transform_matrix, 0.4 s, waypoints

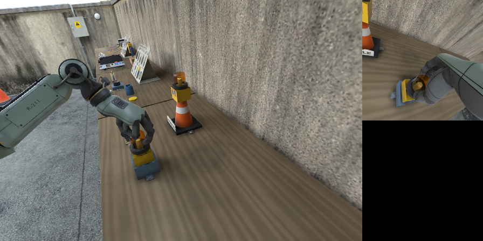R 629 237 149, 1 1 -100, 90 -43 0, 46, tips 20 21 149, 32 85 150, 8 86 150, -13 51 67. Base. Camera 699 -262 503, 14 83 -53, 97 -22 -9
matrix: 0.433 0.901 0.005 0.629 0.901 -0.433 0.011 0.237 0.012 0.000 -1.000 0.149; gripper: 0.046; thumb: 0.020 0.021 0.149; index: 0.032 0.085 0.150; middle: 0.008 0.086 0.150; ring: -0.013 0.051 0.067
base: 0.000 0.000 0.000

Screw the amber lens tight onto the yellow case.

matrix: 0.880 0.475 -0.004 0.628 0.475 -0.880 0.002 0.238 -0.003 -0.004 -1.000 0.149; gripper: 0.031; thumb: 0.022 0.037 0.146; index: 0.030 0.076 0.148; middle: 0.008 0.078 0.148
base: 0.001 0.000 0.000
